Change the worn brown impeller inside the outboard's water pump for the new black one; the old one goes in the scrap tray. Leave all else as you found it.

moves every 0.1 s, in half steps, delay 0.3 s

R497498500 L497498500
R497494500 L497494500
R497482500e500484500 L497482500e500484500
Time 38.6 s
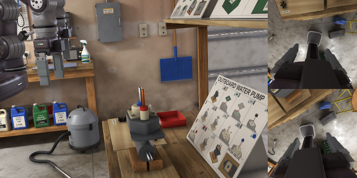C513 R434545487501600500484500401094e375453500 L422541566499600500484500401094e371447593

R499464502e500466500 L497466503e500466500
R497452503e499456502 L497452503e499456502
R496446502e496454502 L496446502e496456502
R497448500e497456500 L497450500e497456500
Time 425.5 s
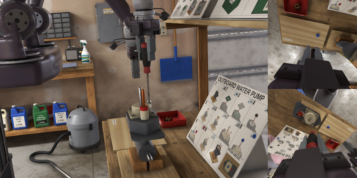C513 R507538518500600499433501574033e458439493 L495566578500600500514500401019e449456572

R497498500500500500500
hold
hold
R498498499500500500515
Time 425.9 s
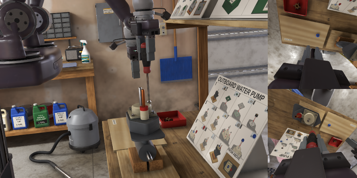C513 R507538518500600500437500577033e458439493 L495566578500600500514500401019e449456572

hold
hold
hold
R497500497501492498500
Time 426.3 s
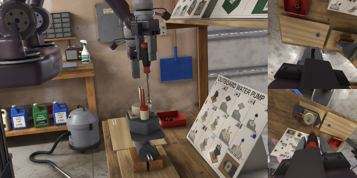C513 R507538518500600499437501578048e458439493 L496566578500600500514500401019e449456572

R497500497502450501500
R497500500502406501500
R497500500502384501500
R497498500500380500500
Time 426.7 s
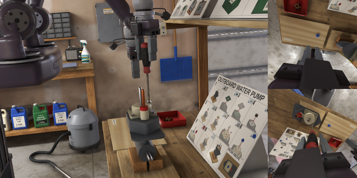C513 R507539518500600500432500574048e458439493 L496566578500600500514500401019e449456572

R497498497500378500500
R497498497502380501500
R498498499502378501500
R498498499502380501500
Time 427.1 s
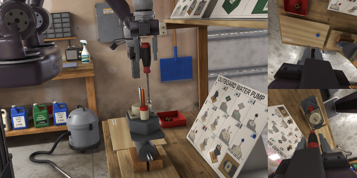C513 R507539518500600500400500499048e458439493 L496566578500600500514500401019e449456572

R498498499502378501500
R498500499500380500500
R497500500500378500500
R496498499502380501500
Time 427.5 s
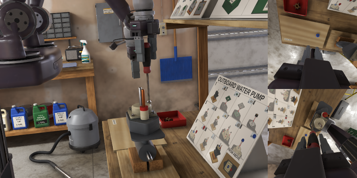C513 R507539518500600500437500422048e458439493 L495566578500600500514500401019e449456572

R497498497502380501500
R497498497500378500500
R498498499500378500500
R497498500500380500500
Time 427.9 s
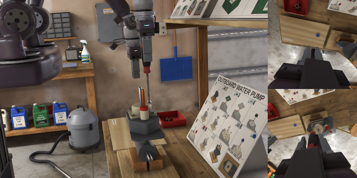C513 R507539518500600501520501402048e458439493 L495566578500600500514500401019e449456572

R498498499500380500500
R497498497500378500500
R497498497500378500500
R497500500500378500500
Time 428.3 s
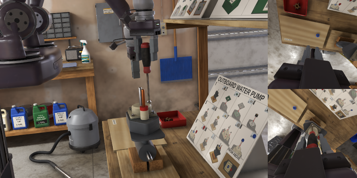C513 R507539518500600500589500454048e458439493 L496566578500600500514500401019e449456572

R497500500502378501500
R498498499502380501500
R498498499500382500500
R498498499500388500460
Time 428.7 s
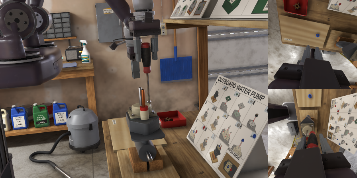C513 R507539518500600500591500541048e458439493 L495566578500600500514500401019e449456572

R497498497500428500460
R497498497500472500467
hold
hold
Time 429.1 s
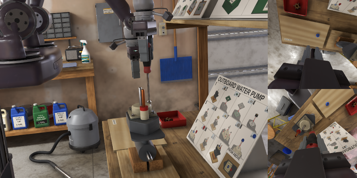C513 R507539518500600500533500594032e458439493 L496566578500600500514500401019e449456572

hold
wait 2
R498498499500544500500
R498498499498588499500
R497496497498608499500
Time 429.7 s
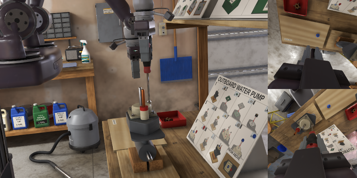C513 R507539518500600500528500596032e458439493 L496566578500600500514500401019e449456572

R497496497498608499500
R498498499500608500500
R498498499498610499500
R497498497498610499500
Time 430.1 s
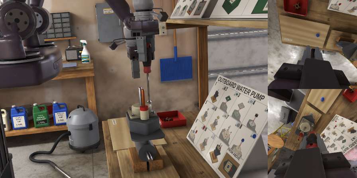C513 R507539518500600500571500570032e458439493 L496566578500600500514500401019e449456572

R497498497498608499500
R498498499500608500500
R498498499500608500500
R497498497500610500500
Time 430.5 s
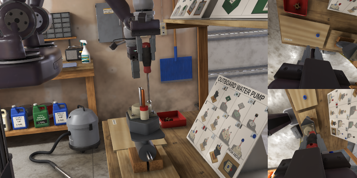C513 R507539518500600500600500498032e458439493 L495566578500600500514500401019e449456572

R496498499498610499500
R496498499498610499500
R498498499500608500500
R498498499500610500500
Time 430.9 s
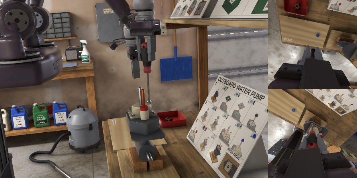C513 R507539518500600500569500428032e458439493 L496566578500600500514500401019e449456572

R498498499500606500500
R497498497500580500500
R497498497501554498500
R496498499500540500500
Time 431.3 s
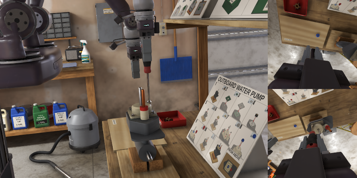C513 R507539518500600500495500400032e458439493 L495566578500600500514500401019e449456572

R497498500500536500500
R497496500500536500500
R497496500500538500500
R498496499500538500500
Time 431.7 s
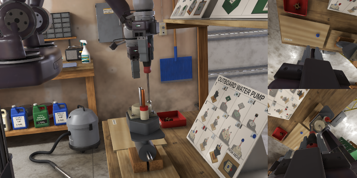C513 R507539518500600500451500413032e458439493 L495566578500600500514500401019e449456572

R497496497500536500500
R497496497501538498500
R496496499500536500500
R497496500500528500500
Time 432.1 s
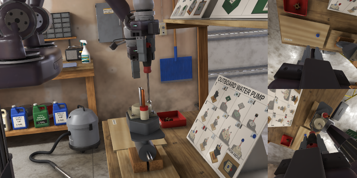C513 R507539518500600500430500429032e458439493 L496566578500600500514500401019e449456572

R497496500500518500500
R498496499500514500500
R498496499500514500500
R497496500500514500500
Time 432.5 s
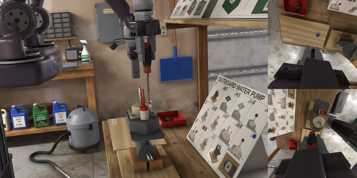C513 R507539518500600500415500448032e458439493 L496566578500600500514500401019e449456572

R497496500500514500500
R498498499500496500500
hold
hold
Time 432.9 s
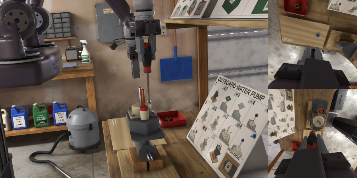C513 R507539518500600500410500456032e458439493 L495566578500600500514500401019e449456572

hold
hold
R497490497
R497482497
R497472497
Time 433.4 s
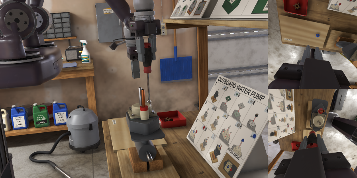C513 R507539518500600500411500454032e458439493 L495566578500600500514500401019e449456572

R497464500500492500500
R497454500500452500500
R497450500500408500500
R497468495502388501500
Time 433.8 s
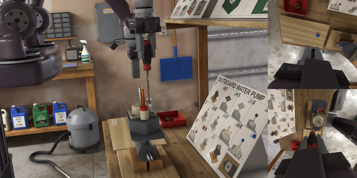C513 R507536518500600500411500454032e457438492 L496566578500600500514500401019e449456572

R496486492502382501500
R499498486502382501500
R497498482500382500500
R496498476500382500500
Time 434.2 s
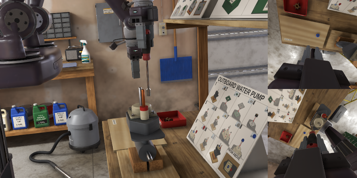C513 R507527518500600500448500415032e454435491 L495566578500600500514500401019e449456572

R494498472500382500500
R496498471499382502500
R496498471499382502500
R494498469500382500500
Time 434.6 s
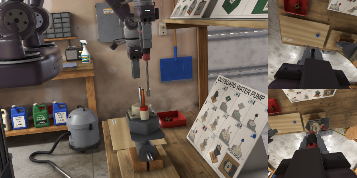C513 R507527514500600501531501405032e453434489 L496566578500600500514500401019e450456572

R494498469502380501500
R496496471500382500500
R496498476500382500500
R496498479500384500500
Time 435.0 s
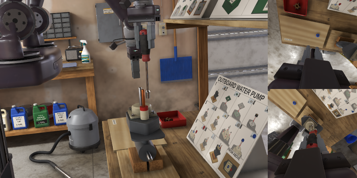C513 R506527508500600500592500462032e452433486 L496566578500600500514500401019e449456572

R497500485500384500500
R498510490500380500500
R497520495500384500500
R497518497500414500500
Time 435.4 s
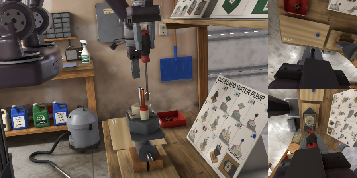C513 R506527503500600500589500545032e451432484 L495566578500600500514500401019e449456572

R497510500500446500500
R497502500502474501500
hold
R497498497500498500500
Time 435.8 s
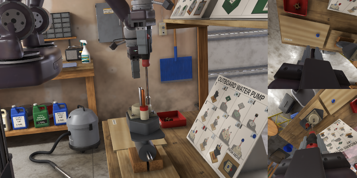C513 R506531502500600499532501595032e452433484 L496566578500600500514500401019e450456572

hold
hold
hold
hold
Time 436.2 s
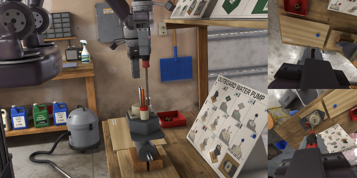C513 R506531502500600500520500598032e453433484 L496566578500600500514500401019e449456572

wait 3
R513504497
R527510496
R523514498
R508516499
R497510500
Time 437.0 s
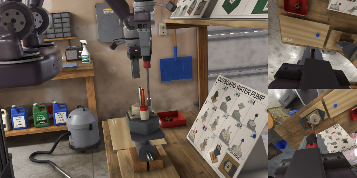C513 R508532502500600499520501598032e454434484 L495566578501600500514500401019e449456572

R493504499
R496500499
hold
hold
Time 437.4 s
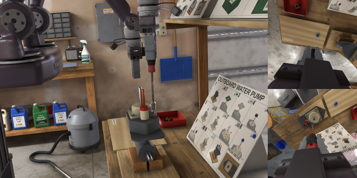C513 R510535501500600500520501598032e457436485 L496566578500600500514500401019e449456572

hold
hold
R496498499
R494500501
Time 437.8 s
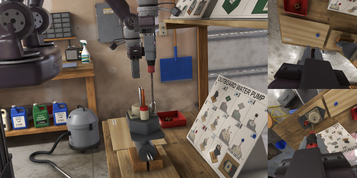C513 R510536501500600500520501598032e457436485 L496566578500600500514500401019e449456572

R494504501
R496506499
R498506499
R498498499
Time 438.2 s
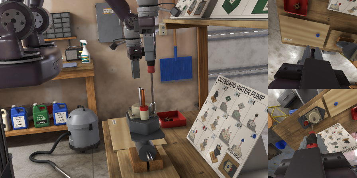C513 R510536502500600500520500598032e457436485 L495566578500600500514500401019e449456572

R498496499
hold
hold
hold
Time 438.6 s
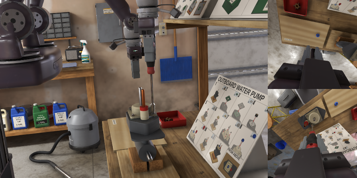C513 R510537501500600500520501598032e458437485 L495566578500600500514500401019e450456572

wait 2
R500498500
R504500498
R501500498
R493500499
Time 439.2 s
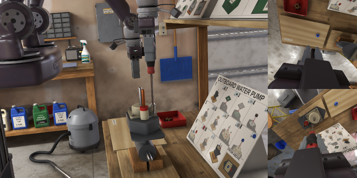C513 R510536501500600500520501598032e458437485 L495566578500600500514500401019e449456572

R488502498
R488502496
hold
R497500500
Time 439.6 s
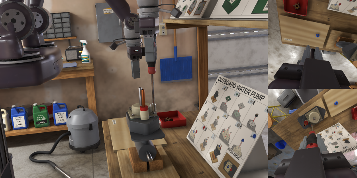C513 R510537501501600499520500598032e458437485 L496566578500600500514500401019e449456572

R502500504
R501500508
R499500504
R497498497
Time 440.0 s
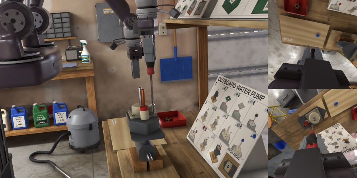C513 R510537501500600500520500598032e457437485 L496566578500600500514500401019e450456572

R498500493
R502500491
R501500496
R497500500
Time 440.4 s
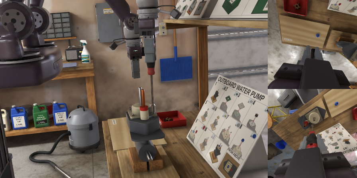C513 R510537502500600499520501598032e458437486 L495566578500600500514500401019e449456572

R495502503
R496504502
hold
hold
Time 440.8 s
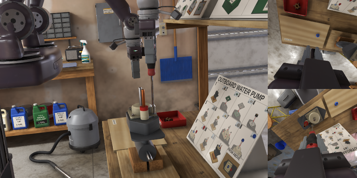C513 R510538501500600500520500598032e458437485 L496566578500600500514500401019e449456572

hold
R497498500500546500500
R497498500500594500500
R497498500500614500500
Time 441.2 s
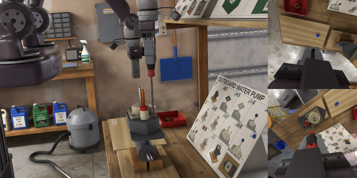C513 R510539501500600499520501598032e459438485 L496566578500600500514500401019e449456572

R496498499500618500500
R496498499500616500500
R497498500500618500500
R496498502500616500500
